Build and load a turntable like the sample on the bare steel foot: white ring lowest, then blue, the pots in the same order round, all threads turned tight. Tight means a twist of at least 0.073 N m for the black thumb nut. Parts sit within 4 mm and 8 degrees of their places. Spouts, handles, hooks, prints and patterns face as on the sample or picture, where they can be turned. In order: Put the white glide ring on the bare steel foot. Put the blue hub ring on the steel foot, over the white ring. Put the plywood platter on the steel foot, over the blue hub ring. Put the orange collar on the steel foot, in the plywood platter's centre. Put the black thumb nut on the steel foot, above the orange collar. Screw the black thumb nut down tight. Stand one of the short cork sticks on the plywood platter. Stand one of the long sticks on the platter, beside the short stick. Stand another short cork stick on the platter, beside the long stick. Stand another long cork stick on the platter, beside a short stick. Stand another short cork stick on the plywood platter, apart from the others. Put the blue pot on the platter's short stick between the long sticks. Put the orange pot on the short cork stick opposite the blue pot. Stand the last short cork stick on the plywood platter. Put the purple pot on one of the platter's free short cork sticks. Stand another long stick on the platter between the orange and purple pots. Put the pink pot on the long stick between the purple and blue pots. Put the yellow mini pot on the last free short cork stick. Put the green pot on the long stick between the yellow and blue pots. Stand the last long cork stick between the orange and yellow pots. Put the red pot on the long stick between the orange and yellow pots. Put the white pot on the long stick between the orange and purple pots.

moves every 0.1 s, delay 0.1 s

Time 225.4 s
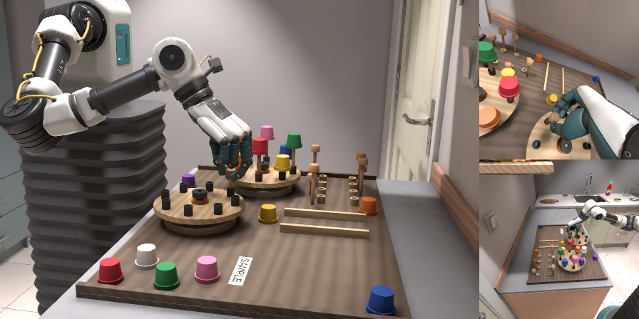C516 R498564461501599516585508448014t515530625i524560626m506557625r490540566l479539560e402545479

Rm500495500
Rt500505499i500497499m500500499
Rt501510498i500495499m500499499r500500498l500500498
R500499501r500500497
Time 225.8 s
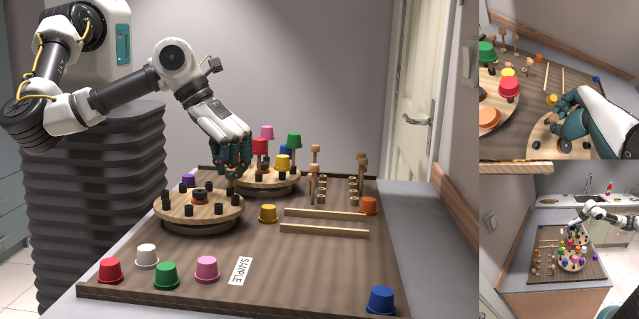C516 R498564461501599516585508448013t515530624i524560626m506555625r490540566l479539559e402545479

R502500502498500503500t501510497i499494498m500497498l500500497
R504502503497500505500t501511497i499492498m500496498r500500497
R505503504496500506500t501513496i498491497m500496497r500500497l501501498
R504503504495500506500t501512497m500497499r500500497l501501498
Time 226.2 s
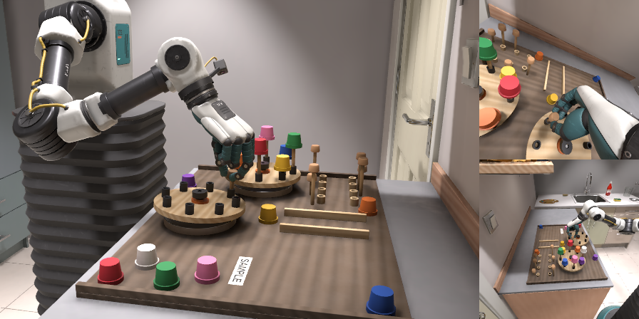C516 R499566461495599513585511448010t515531624i524559626m506554624r490540562l479540556e410551484

R502502505494500504500t501513496r500500497l501501498
R500503506493499502500t502515495m499496498r500500497l500500498
R500503506492499500500t502516495i499491497l500500498
R500503505492499500500t503517495i498490497m499495498r500501498l500500498
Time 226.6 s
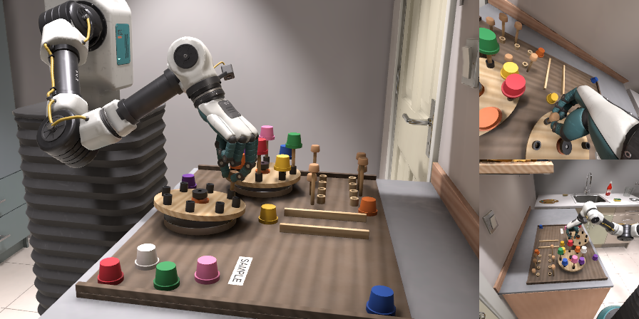C516 R499566462492600502585508447010t514532624i524559626m506553624r491540559l479540553e416557490

R500503505493499501500i498490496l500501498
R500503505495500501500t503516495i498489496r499501498
R500503503497500500500
hold
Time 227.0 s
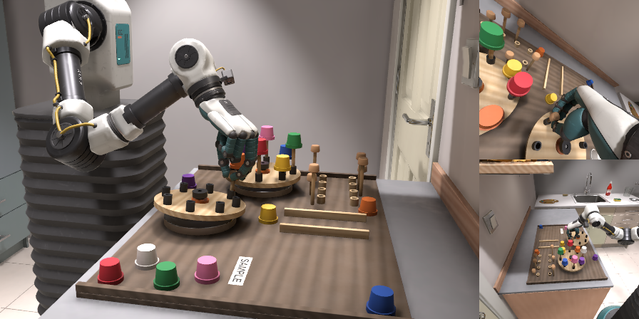C516 R499566463491599494585504447009t514532624i524560626m505553624r490541557l479541552e417560494

Rr500502499l500501499
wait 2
R499506502t504518494i497487495m500495497
R498508503t504519494i497486495
R498510502
